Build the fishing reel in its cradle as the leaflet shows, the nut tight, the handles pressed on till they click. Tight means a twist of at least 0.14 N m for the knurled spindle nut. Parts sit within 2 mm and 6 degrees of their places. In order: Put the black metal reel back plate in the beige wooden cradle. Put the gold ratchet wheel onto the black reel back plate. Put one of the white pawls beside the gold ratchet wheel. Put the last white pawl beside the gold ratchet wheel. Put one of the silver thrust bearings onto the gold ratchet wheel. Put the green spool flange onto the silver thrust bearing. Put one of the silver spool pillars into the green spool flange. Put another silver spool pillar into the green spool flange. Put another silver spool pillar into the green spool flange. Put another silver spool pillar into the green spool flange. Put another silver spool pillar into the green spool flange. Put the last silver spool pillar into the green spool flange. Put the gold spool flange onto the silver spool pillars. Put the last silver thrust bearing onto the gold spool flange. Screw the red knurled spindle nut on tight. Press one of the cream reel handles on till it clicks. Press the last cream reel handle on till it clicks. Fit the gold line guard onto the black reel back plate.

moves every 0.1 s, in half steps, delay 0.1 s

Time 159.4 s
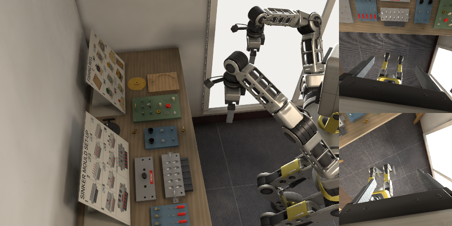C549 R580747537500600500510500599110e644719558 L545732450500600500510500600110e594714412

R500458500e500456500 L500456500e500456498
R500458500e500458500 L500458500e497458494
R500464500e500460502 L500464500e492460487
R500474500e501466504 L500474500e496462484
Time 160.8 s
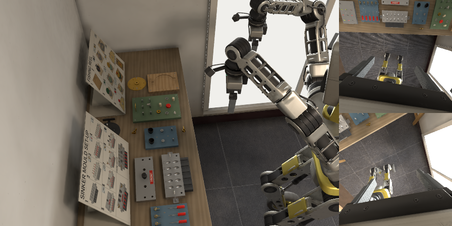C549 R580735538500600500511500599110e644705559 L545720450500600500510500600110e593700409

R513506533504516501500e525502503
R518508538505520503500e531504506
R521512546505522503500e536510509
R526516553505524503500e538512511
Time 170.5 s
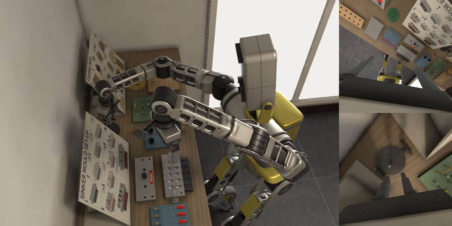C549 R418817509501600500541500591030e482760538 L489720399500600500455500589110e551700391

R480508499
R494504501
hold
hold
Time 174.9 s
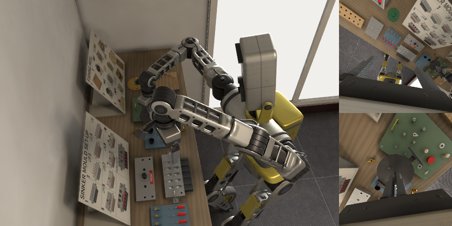C549 R466812519500600500565500576007e516756570 L489720399500600500455500589110e551700391

R511500563500602500500e549500521
R511498563500604500500e549498517
R511500563500604500500e549500515
R511500563500604500500
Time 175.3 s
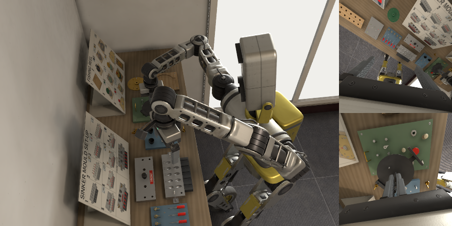C549 R468812533500600500600500509007e526756574 L489720399500600500455500589110e551700391

R511500563500604500500
R511500563502604500500
R511500563502604500500e537500507
R511500563500604502500e537504505
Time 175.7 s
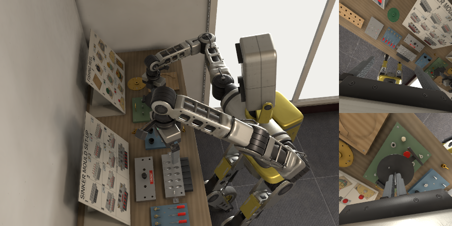C549 R471812546500600500577500436007e535755576 L489720399500600500455500589110e551700391

R511502561500604502500e533502503
R511504563500604500500e529496502
R511504563500604500500e522496501
R511504563500604500500e522498501
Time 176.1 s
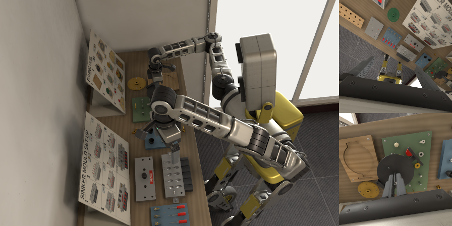C549 R473813560500600500509500400007e543756577 L489720399500600500455500589110e551700391

R511506561500604500500e522500501
R511506561500604500500e514500500
R511508563502606500500e514498500
R511510561502604500500e512500500
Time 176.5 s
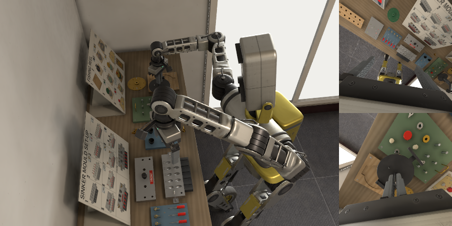C549 R475814574500600500436500423007e547755577 L489720399500600500455500589110e551700391

R511512561500604500500e508500499
R510516559500604500500e506502501
R510524557500604500500e502504500
R509530549500600500500e498502500
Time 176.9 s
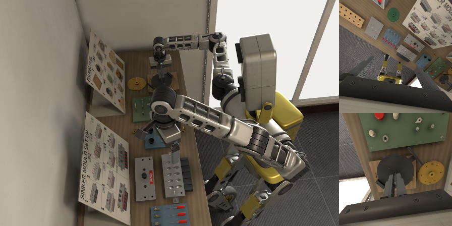C549 R478818587500600500400500491007e549756577 L489720400500600500455500589110e551700391

R507534533502580500500e496504501
R502530516502556500500
R501518506500530500500
hold
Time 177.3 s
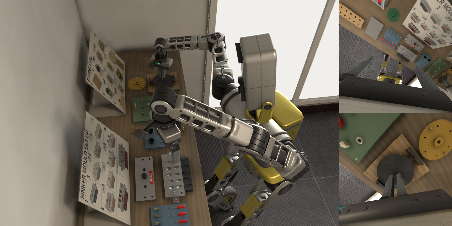C549 R479825593500600500410500543007e548756577 L489720400500600500455500589110e552700391

hold
hold
hold
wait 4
R504504501500496500500
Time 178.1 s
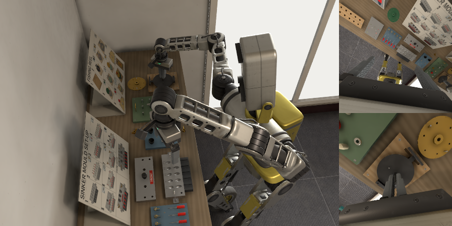C549 R479825593500600500410500544007e548756577 L489720400500600500455500589110e552700391

R508510503500494500500
R508510503
R502506502500498500500
R500506500
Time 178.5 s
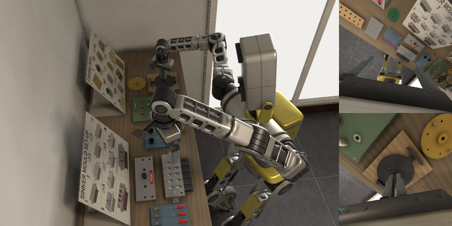C549 R480827594500600500409500542007e549757577 L489720400500600500455500589110e552700391

R500506498
hold
R500500500
hold
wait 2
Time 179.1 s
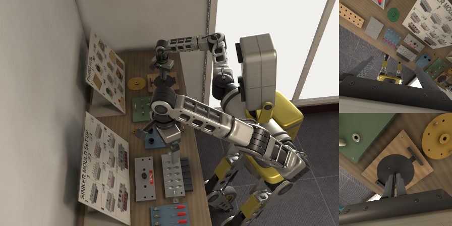C549 R480828594500600500409500542007e548757577 L489720399500600500455500589110e552700391

R500500500500500500515
hold
hold
hold
R500492500
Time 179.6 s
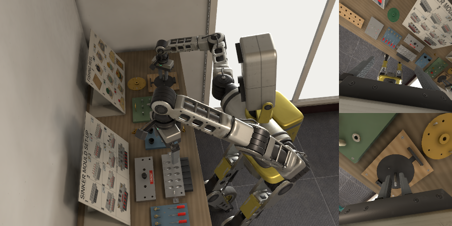C549 R480828594500600500409500542022e548757577 L489720399500600500455500589110e552700391

R500476500
R502456500
R500440500e512492498
R498442488e508496499
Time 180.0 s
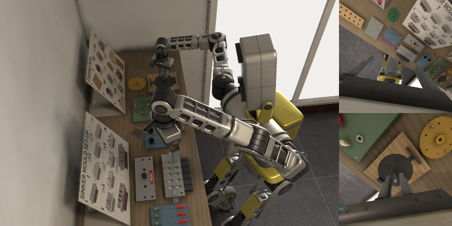C549 R480823594500600500409500542022e549755577 L489720399500600500455500589110e552700391

R496458468e506496499 Le500500498
R494476442e502494500
R490492419e500498500
R488504403e496502501
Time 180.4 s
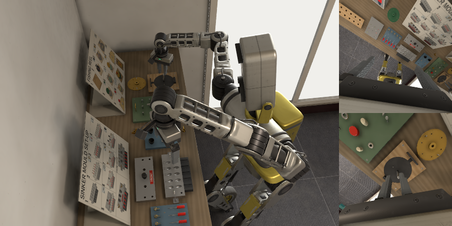C549 R479813587500600500409500542022e551754577 L489720400500600500455500589110e551700391

R488512399e484498500
R488518399500500500510e478502501
R490522400
R488526403498500500500
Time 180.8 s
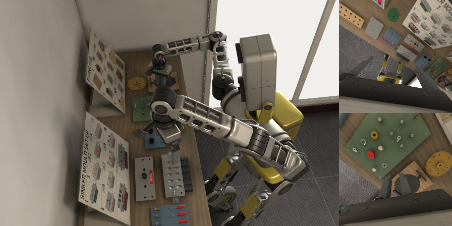C549 R477816566500600501409500542024e548754577 L489720399500600500455500589110e551700391

R488532403
R489540409
R491548421
R494548442
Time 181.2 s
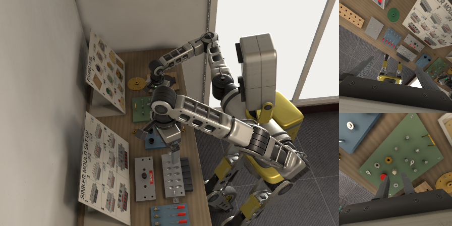C549 R475823545500600500409500542032e538755577 L489720399500600500455500589110e551700391

R497540468
R498526488
R500512498
hold
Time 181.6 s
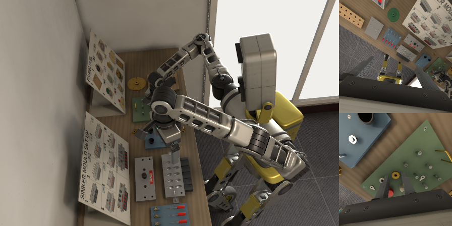C549 R474831536500600500409500542032e531755575 L489720399500600500455500589110e551700391

hold
hold
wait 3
R498504500
R498510500
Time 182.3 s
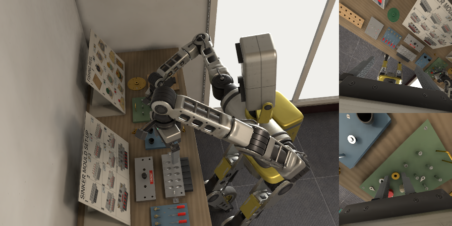C549 R474832537500600500409500542032e531755575 L489720399500600500455500589110e551700391

R500514500
R500512500e498508500
R500508500
hold
